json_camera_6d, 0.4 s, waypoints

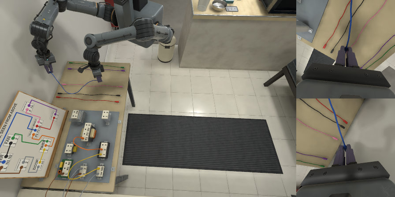R -670 -189 980, -25 63 74, -72 39 -57, 10. L -334 -131 989, -7 53 84, -34 -81 48, 10. Base. Camera 986, -1 -44 -90
{"right": {"position": [-0.670, -0.189, 0.980], "rotation": [0.644, 0.678, -0.355, -0.723, 0.387, -0.573], "gripper": 0.010}, "left": {"position": [-0.334, -0.131, 0.989], "rotation": [-0.938, 0.252, -0.239, -0.340, -0.807, 0.482], "gripper": 0.010}, "base": [0.000, 0.000, 0.000]}

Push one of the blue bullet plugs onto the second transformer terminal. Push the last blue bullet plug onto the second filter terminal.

{"right": {"position": [-0.670, -0.189, 0.980], "rotation": [0.645, 0.678, -0.354, -0.722, 0.387, -0.574], "gripper": 0.000}, "left": {"position": [-0.333, -0.131, 0.989], "rotation": [-0.938, 0.253, -0.238, -0.340, -0.807, 0.483], "gripper": 0.000}, "base": [0.008, -0.002, 0.052]}
